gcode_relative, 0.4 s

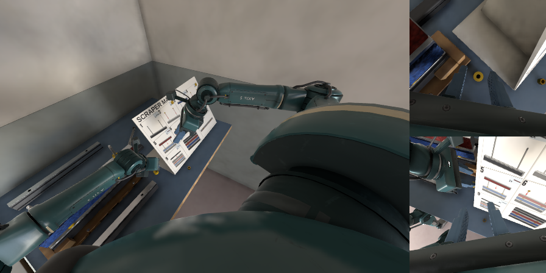R 447 -233 217, 33 41 -85, 78 -63 1, 34. L 513 -120 57, 38 -32 -87, -64 -77 0, 38. Base. Camera 90 -53 605, 53 -46 -71, -66 -75 0

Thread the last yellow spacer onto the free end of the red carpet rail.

T2 G91 G1 X-0.9 Y-4.5 Z-33.8 A0.0 B0.0 C0.5 S37.6
